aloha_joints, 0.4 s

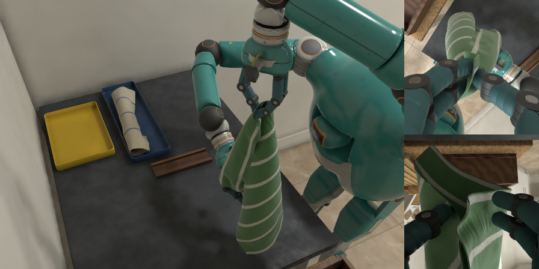R joints 98 58 -74 108 130 -32 -140, 456 71 154, -9 88 -48, -99 -10 0, 40, tips 0 -29 145, 12 28 147, -12 28 147. L joints 164 43 -109 48 -42 115 -17, 495 111 489, 0 0 -100, 57 -82 0, 0, tips 0 7 146, 12 -3 147, -12 -4 148. Torso joints 408. Base. Camera 833 576 932, -31 -67 -67, -91 42 0
[2.865, 0.752, -1.908, 0.831, -0.739, 2.011, -0.299, 0.00, 0.000, 0.007, 0.146, 0.012, -0.003, 0.147, -0.012, -0.004, 0.148, 1.712, 1.018, -1.292, 1.881, 2.261, -0.566, -2.449, 0.31, 0.000, -0.029, 0.145, 0.012, 0.028, 0.147, -0.012, 0.028, 0.147, 0.408, 0.000, 0.000, 0.000]

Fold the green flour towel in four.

[2.865, 0.751, -1.908, 0.831, -0.739, 2.011, -0.299, 0.00, 0.000, -0.004, 0.142, 0.012, 0.004, 0.143, -0.012, 0.006, 0.143, 1.685, 1.025, -1.285, 1.884, 2.257, -0.568, -2.468, 0.23, 0.000, -0.024, 0.145, 0.012, 0.022, 0.147, -0.012, 0.022, 0.147, 0.408, 0.000, 0.000, 0.000]
